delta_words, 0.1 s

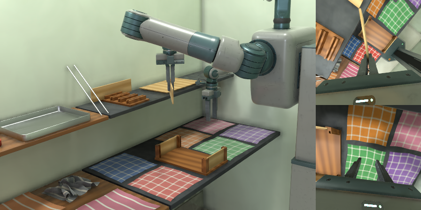R 280 659 2046, 0 100 0, 64 0 77, 55. L 46 408 1739, 0 100 0, 100 0 3, 5. Base. Camera 816, -1 27 96, 100 4 0

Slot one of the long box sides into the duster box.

R right 0 L right 39 down 33 away 7 ccw 11 close 5 B500500500
